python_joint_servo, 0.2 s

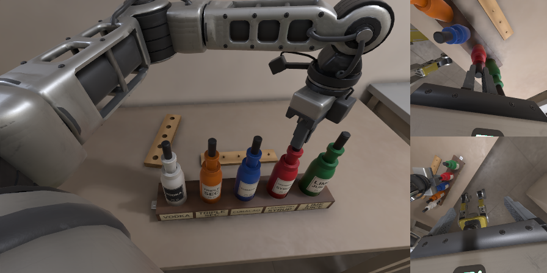R joints 158 27 -125 83 -34 103 -137, 369 -159 1303, 0 0 -100, 0 -100 0, 110. L joints 93 23 -86 94 -87 95 -34, 444 57 1016, 1 0 -100, 97 -25 1, 16. Torso joints 426. Base. Head 36 45. Camera 104 48 1302, 57 42 -71, 59 -81 0
right.servo_j([2.759, 0.466, -2.182, 1.446, -0.594, 1.801, -2.382])
right.gripper.move(0.110)
left.servo_j([1.629, 0.406, -1.503, 1.636, -1.515, 1.653, -0.585])
left.gripper.move(0.016)
torso.move(0.426)
base.move(0.000, 0.000, 0.000)
head.move(0.629, 0.785)

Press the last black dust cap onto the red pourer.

right.servo_j([2.752, 0.461, -2.183, 1.433, -0.595, 1.805, -2.388])
left.servo_j([1.604, 0.403, -1.521, 1.629, -1.533, 1.633, -0.593])
left.gripper.move(0.000)
torso.move(0.425)
head.move(0.627, 0.784)
